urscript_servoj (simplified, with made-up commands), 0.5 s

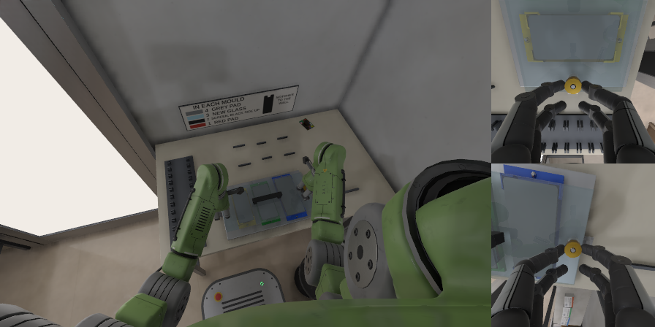R joints 28 -29 58 65 141 116 -166, 381 -356 49, -1 0 -100, 17 -99 0, 21, tips 18 -18 147, 18 19 147, -18 17 146, -18 -17 147. L joints -32 -3 19 87 134 129 164, 401 -3 50, 0 0 -100, -100 3 0, 22, tips 18 18 147, 18 -19 147, -18 -18 146, -18 17 147. Torso joints 830. Base. Head -15 58. Camera 99 -19 837, 51 -14 -85, -26 -97 0
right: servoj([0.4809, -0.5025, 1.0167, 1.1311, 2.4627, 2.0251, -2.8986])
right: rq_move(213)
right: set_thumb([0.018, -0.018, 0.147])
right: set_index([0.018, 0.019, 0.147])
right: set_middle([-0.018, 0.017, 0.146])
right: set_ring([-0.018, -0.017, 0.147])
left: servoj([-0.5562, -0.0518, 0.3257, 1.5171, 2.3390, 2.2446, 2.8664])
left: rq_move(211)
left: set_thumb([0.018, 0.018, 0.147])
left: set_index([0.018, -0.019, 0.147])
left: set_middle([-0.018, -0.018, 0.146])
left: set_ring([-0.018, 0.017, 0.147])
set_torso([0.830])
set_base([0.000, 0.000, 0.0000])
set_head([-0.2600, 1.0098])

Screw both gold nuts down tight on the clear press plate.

right: servoj([0.4544, -0.4850, 0.9495, 1.2019, 2.4497, 2.0538, -2.3447])
right: rq_move(247)
right: set_thumb([0.018, -0.004, 0.141])
right: set_index([0.018, 0.000, 0.139])
right: set_middle([-0.018, 0.001, 0.139])
right: set_ring([-0.018, 0.000, 0.139])
left: servoj([-0.5538, -0.0406, 0.3668, 1.4502, 2.3487, 2.2252, 2.3293])
left: rq_move(247)
left: set_thumb([0.018, 0.003, 0.141])
left: set_index([0.018, 0.003, 0.138])
left: set_middle([-0.018, 0.001, 0.138])
left: set_ring([-0.018, -0.002, 0.138])
set_base([0.000, 0.000, -0.0001])
